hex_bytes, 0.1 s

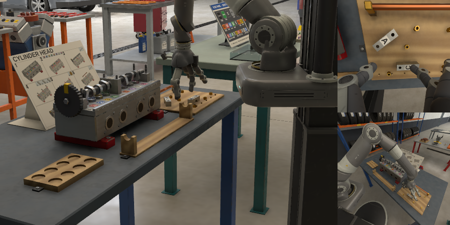R 59 539 2120, 2 100 4, 52 -5 85, 89, tips 0 -58 176, 30 125 157, 0 55 178, -30 125 157. Base. Camera 614, 0 29 96, 100 1 0

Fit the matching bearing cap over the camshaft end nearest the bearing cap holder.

8008057F980480C6EA6B68008128008008008008007EF800800800800800800800
